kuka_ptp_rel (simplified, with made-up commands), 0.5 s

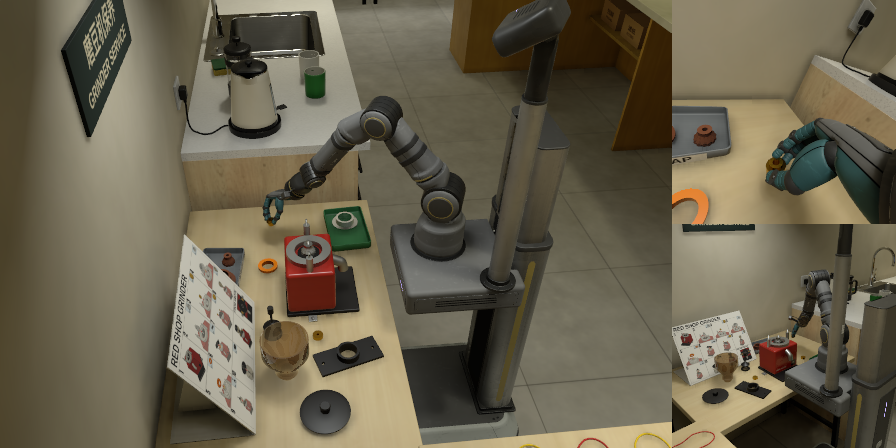R joints 21 34 -10 112 131 10 -96, 518 -216 107, 29 25 -92, 62 -78 -2, 16, tips 12 25 105, 20 52 105, 5 55 105. Torso joints 509. Base. Camera 433 1270 1252, -6 -78 -62, -100 8 -1

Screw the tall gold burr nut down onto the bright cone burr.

PTP_REL {A1 4.54, A2 18.59, A3 7.19, A4 -39.81, A5 1.41, A6 -54.37, A7 -15.83}
GRIP(0.8)
